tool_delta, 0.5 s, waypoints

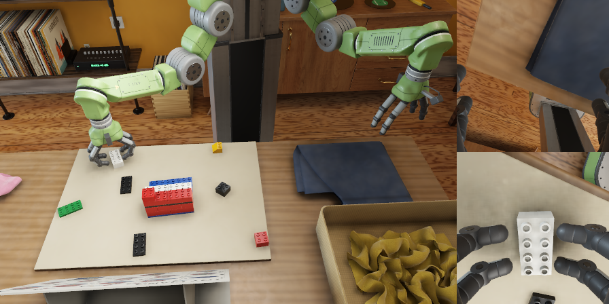R -379 801 783, 0 100 0, 90 0 44, 41, tips 18 -29 131, 18 29 130, -18 28 131, -18 -28 131. L 485 681 806, 0 100 0, -91 0 -42, 126, tips 18 74 147, 18 -74 147, -18 -74 147, -18 74 147. Base. Camera 824, -2 71 71, 100 2 0

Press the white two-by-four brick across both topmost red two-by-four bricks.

R500500499500500500489t500506500i500495500m500495500r500505500 L500500500500500500500 B500500500
